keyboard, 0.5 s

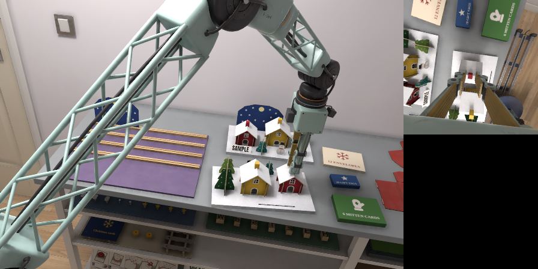R 350 739 914, 0 100 0, -4 0 -100, 30. Camera 857, 3 57 82, 100 -5 0

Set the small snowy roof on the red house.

> a11 r46 w5
